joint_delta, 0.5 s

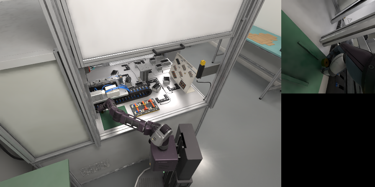R joints 98 21 118 57 -70 -54 -112, 560 -550 22, 7 -33 -94, 98 20 0, 22, tips 13 15 104, 13 63 105, 5 36 63, -8 34 55, -18 33 50. Torso joints 601. Base. Camera 200 480 1252, -2 -72 -69, -100 3 0

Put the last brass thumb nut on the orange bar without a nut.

R500500500500500500500490t500507500i500494500m500500500r500500501l500500501 B500500500
